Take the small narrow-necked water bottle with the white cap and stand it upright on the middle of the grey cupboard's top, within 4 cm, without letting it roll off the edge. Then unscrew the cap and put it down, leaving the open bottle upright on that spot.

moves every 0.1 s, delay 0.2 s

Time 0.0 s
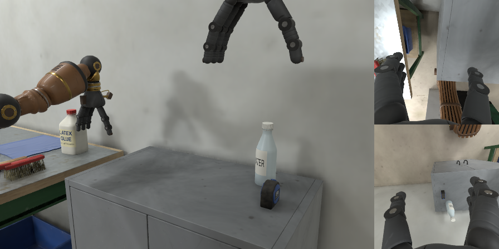C513 R528501380500600500417500555126t500425645i523574647m500574647r477574647e484427308 L412568525500600500583500444126t500576645i523426647m500426647r477426647e367538458

hold
Ri500503499r500503499
Ri500511495r500511495
Ri500517491r500517491
Ri500519489r500519489
Ri500514491r500514491
Ri500512491r500512491
Ri500509493r500509493
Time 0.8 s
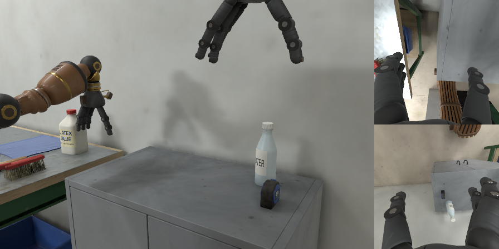C513 R528501380500600500417500556126t500425645i523591638m500574647r477591638e484427308 L412568525500600500583500444126t500576645i523426647m500426647r477426647e367538458

hold
Rt500501500i500504497m500499500r500504497 Lt500499500i500501500m500501500r500501500
R499509503504501504500t500509500m500491500 L509497503505504501500t500491500i500509500m500509500r500509500
R497523509511502511500t500512500m500488500 L524494507512510502500t500488500i500512500m500512500r500512500
R497538515518503517500t500511500m500489500 L539491512519517504500t500489500i500511500m500511500r500511500
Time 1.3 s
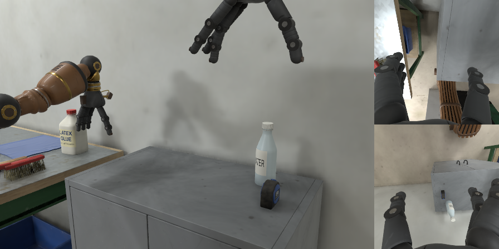C513 R527501381499600501417499556126t500425645i523602629m500573647r477602629e484427308 L413568526500600501583501444126t500575645i523427647m500427647r477427647e367538458

R496548520525505522500t500509499m500490499 L548488516526522506500t500491500i500510500m500510500r500510500
R495549523528508524500t500508499m500489499 L549488519530524507500t500493500i500504500m500504500r500504500
R493544525529511523500t500507500m500489500 L544490521531524507500i500504500m500504500r500504500
R492538527529513521500t500506500m500488500 L536493524531524506500t500501500
R492534529528515520500t500507500m500487500 L530496526531524505500t500489502i500509501m500509501r500509501
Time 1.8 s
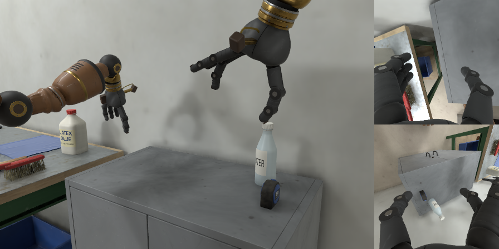C513 R525521390470588536429454553099t500439645i523603629m500556647r477603629e498451298 L432563534498593537561531427102t500561646i523442647m500442647r477442647e380535450

R496528526525516518500t500508500m500488500 L524499524529522505500t500498499i500501500m500501500r500501500
R500522521521516515500t500509500m500495500 L517501520526519504500t500490500i500505500m500505500r500505500
R502518518519516513500t500509500m500495500 L513502517524517504500t500504498i500497499m500497499r500497499
R503517518519518513500t500509500m500496500 L510501514525517504500t500503499
R505517520519520513500t500509500 L508500512527518504500
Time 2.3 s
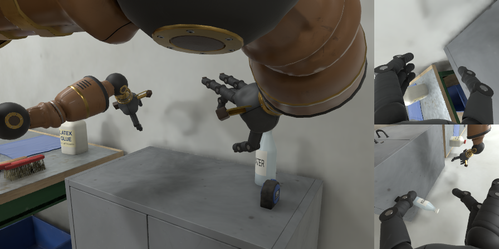C513 R522538406464543583469411533073t500449645i523603629m500540647r477603629e503489286 L449561548516559579523576439089t500554646i523447647m500447647r477447647e383542440

R507517520519523514500t500509500 L506500509529518505500
R509515520518525515500t500501499m500493499 L506498504529519507500
R510515520516527515500t500500499m500499500 L506497497529520508500
R512512521514528515500t500503499m500495499 L507495490529520509500
R512509519512527515500t500515498i500497503m500483496r500497503 L508495485528518509500
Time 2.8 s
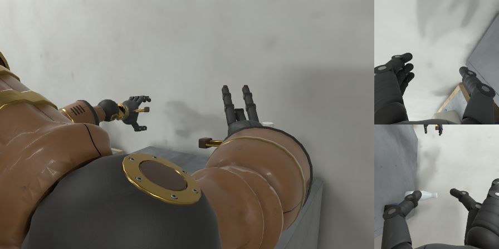C513 R527546417496504600503400504057t500459645i523603629m500534646r477603629e492526283 L455559552541519589499598480096t500558645i523444646m500444646r477444646e376552436

R509505514508520512500t500502500i500499500m500498500r500499500 L507496487520513506500
R505502509504512507500t500501500i500500499m500506501r500500499 L505499491511508504500
R504500506502508505500t500497501i500502498r500502498 L504498493508505503500
R504500504502507504500 L503499492507505503500
R504499505502507504500 L503498492507505503500
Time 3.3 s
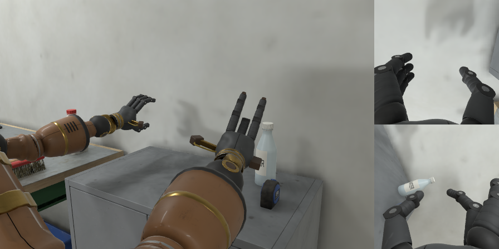C513 R533550424533492594522404484050t500463644i523601630m500531646r477601630e476553292 L459557546562494578486597519096t500558645i523444646m500444646r477444646e369558434

R503499506502507504500 L503498493507505503500
R502500506501507505500 L503499494506505503500
R502500506501507505500 L503499493506505503500
R505499508502509507500 L506499489509506504500
R510496516503517514500 L512499477517512509500
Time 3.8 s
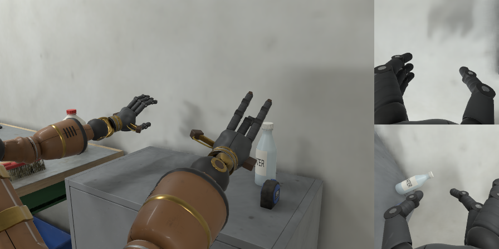C513 R535550427546492589527407477055t500463645i523603629m500535646r477603629e471560298 L461556542569488571483593532096t500558645i523444646m500444646r477444646e367560434

R514491525503524522500 L517501465525518513500
R514485532502525527500 L518506459527521515500
R514481534501523529500 L520510457527521515500
R515480536500519530500 L520512457526521515500
R515479537500515530500 L519514457525520515500
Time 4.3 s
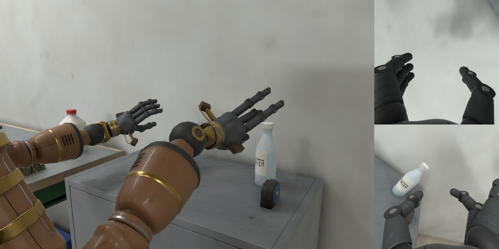C513 R541547437571506570544419462055t500463645i523603629m500535646r477603629e461572325 L468557528586482547480573565096t500558645i523444646m500444646r477444646e365562433

R515480537500513530500 L515516458524520515500
R514483537499511529500 L512519458524521516500
R514487536499510529500 L509521462523520516500
R514491532499510529500 L507522464522520515500
R514496525499511528500 L505521468519519513500
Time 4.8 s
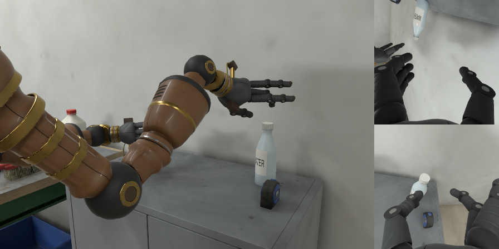C513 R551538459571552547570455444055t500463645i523603629m500535646r477603629e467558369 L478567501600499502498526597096t500558645i523444646m500444646r477444646e366561433

R513502517499511527500 L503516476515515511500
R510506511499510524500 L501510484510510508500
R506508506499509519500 L500505492505505504500
R502508503499507515500 L500501498
R500507501500506512500
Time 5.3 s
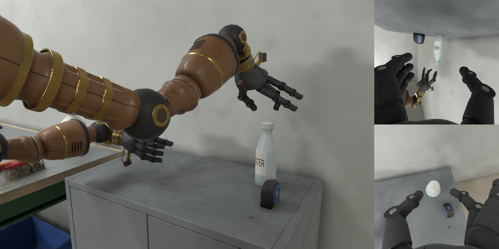C513 R557539469546582534571490430055t500463645i523603629m500535646r477603629e479528388 L480577488596520479522500598096t500558645i523444646m500444646r477444646e369558434

R500504499500504508500
R499501497
R499498498
R500500500 L500499500
R501501503 L500500502
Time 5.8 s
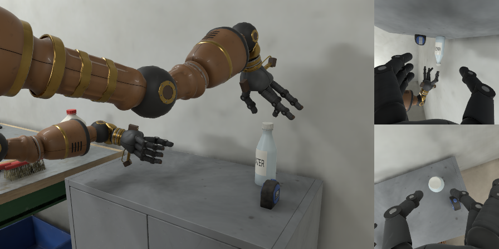C513 R557542469535588531566500425055t500463645i523603629m500535646r477603629e483518390 L480577487595521478522500597096t500558645i523444646m500444646r477444646e369558434

hold
hold
R499499499
R499498497
R498498497
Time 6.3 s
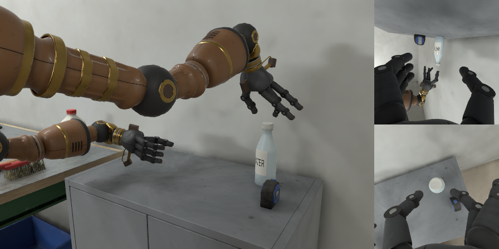C513 R557542470535588531566500425055t500463645i523603629m500535646r477603629e483518391 L480577488595521478522500598096t500558645i523444646m500444646r477444646e369558435

hold
hold
R501506502t500502500m500499500
R503513504t500505499i500498502m500493499r500498502
R505519506t500501500i500500501m500499500r500500501
